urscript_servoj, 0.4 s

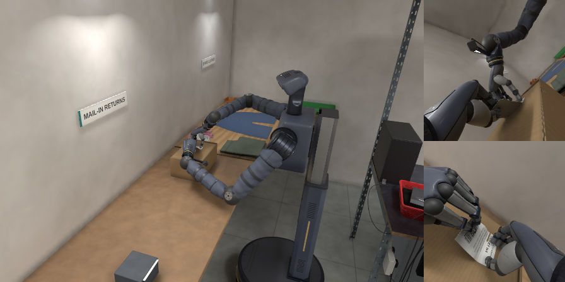R joints 93 31 -100 98 57 -70 76, 603 -85 939, -2 0 -100, 100 0 -2, 30, tips 15 24 124, 21 69 125, 4 70 125, -12 70 122, -27 72 109. L joints 33 16 -24 81 113 -51 -87, 603 -8 963, 37 -79 -49, 0 53 -85, 0, tips 15 -39 124, 20 -50 126, 4 -50 125, -13 -48 121, -28 -49 109. Torso joints 665. Base. Camera -47 1505 1742, 30 -86 -41, -94 -34 3
servoj([1.6286, 0.5337, -1.7371, 1.7109, 0.9886, -1.2199, 1.3280]) # right
rq_move(175) # right
set_thumb([0.015, 0.024, 0.124]) # right
set_index([0.021, 0.069, 0.125]) # right
set_middle([0.004, 0.070, 0.125]) # right
set_ring([-0.012, 0.070, 0.122]) # right
set_little([-0.027, 0.072, 0.109]) # right
servoj([0.5721, 0.2768, -0.4262, 1.4167, 1.9693, -0.8833, -1.5136]) # left
rq_move(255) # left
set_thumb([0.015, -0.039, 0.124]) # left
set_index([0.020, -0.050, 0.126]) # left
set_middle([0.004, -0.050, 0.125]) # left
set_ring([-0.013, -0.048, 0.121]) # left
set_little([-0.028, -0.049, 0.109]) # left
set_torso([0.665])
set_base([0.000, 0.000, 0.0000])

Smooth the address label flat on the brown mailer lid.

servoj([1.6210, 0.5311, -1.7380, 1.7040, 0.9852, -1.2162, 1.3254]) # right
set_index([0.022, 0.070, 0.125]) # right
set_middle([0.004, 0.069, 0.125]) # right
servoj([0.5738, 0.2755, -0.4258, 1.4118, 1.9704, -0.8850, -1.5153]) # left
rq_move(254) # left
set_thumb([0.016, -0.048, 0.121]) # left
set_index([0.020, -0.042, 0.122]) # left
set_middle([0.004, -0.047, 0.123]) # left
set_ring([-0.012, -0.048, 0.121]) # left
